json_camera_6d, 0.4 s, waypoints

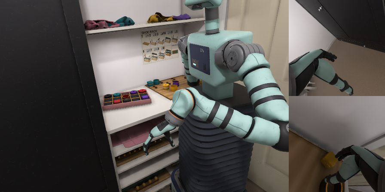R 467 -177 1576, 8 92 38, 99 -13 10, 58, tips 12 4 105, 18 74 105, 3 74 105. L 55 186 635, 9 91 40, 97 -18 18, 81, tips 13 10 103, 18 -89 104, 3 -90 105. Base. Camera 590, -9 -91 -40
{"right": {"position": [0.467, -0.177, 1.576], "rotation": [-0.146, -0.370, 0.917, 0.986, -0.134, 0.103], "gripper": 0.058, "thumb": [0.012, 0.004, 0.105], "index": [0.018, 0.074, 0.105], "middle": [0.003, 0.074, 0.105]}, "left": {"position": [0.055, 0.186, 0.635], "rotation": [-0.237, -0.369, 0.899, 0.967, -0.177, 0.183], "gripper": 0.081, "thumb": [0.013, 0.010, 0.103], "index": [0.018, -0.089, 0.104], "middle": [0.003, -0.090, 0.105]}, "base": [0.000, 0.000, 0.000]}

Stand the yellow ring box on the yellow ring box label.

{"right": {"position": [0.512, -0.173, 1.587], "rotation": [-0.039, -0.394, 0.918, 0.996, -0.092, 0.003], "gripper": 0.059, "thumb": [0.012, 0.003, 0.105], "index": [0.018, 0.075, 0.105], "middle": [0.003, 0.075, 0.105]}, "left": {"position": [0.055, 0.186, 0.635], "rotation": [-0.237, -0.369, 0.899, 0.967, -0.176, 0.183], "gripper": 0.081, "thumb": [0.013, 0.010, 0.103], "index": [0.018, -0.089, 0.104], "middle": [0.003, -0.090, 0.105]}, "base": [0.000, 0.001, 0.000]}
